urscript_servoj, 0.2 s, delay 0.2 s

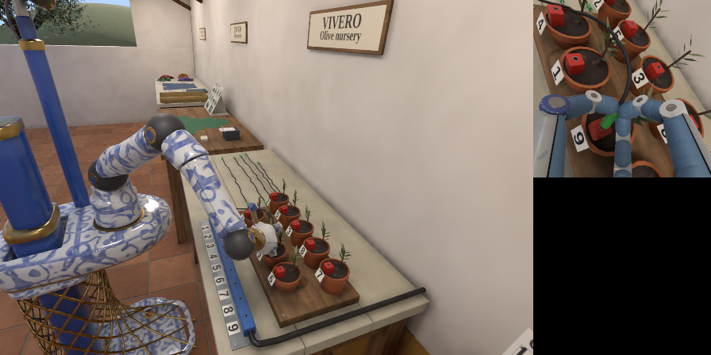R joints 54 51 -9 87 67 79 -47, 489 -318 126, 66 55 -51, 64 -77 -1, 1, tips 0 -13 133, 1 2 133, -8 6 132. Torso joints 522. Base. Camera 141 -928 680, 41 79 -45, 89 -45 3
servoj([0.9430, 0.8907, -0.1574, 1.5154, 1.1715, 1.3702, -0.8262])
rq_move(253)
set_thumb([0.000, -0.013, 0.133])
set_index([0.001, 0.002, 0.133])
set_middle([-0.008, 0.006, 0.132])
set_torso([0.522])
set_base([0.000, 0.000, 0.0000])

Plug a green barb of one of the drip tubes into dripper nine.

servoj([0.9672, 0.9268, -0.1633, 1.4965, 1.1595, 1.3771, -0.8469])
rq_move(219)
set_thumb([0.000, 0.009, 0.115])
set_index([-0.025, -0.014, 0.101])
set_middle([0.014, -0.008, 0.106])
set_torso([0.521])
set_base([0.000, 0.000, -0.0012])
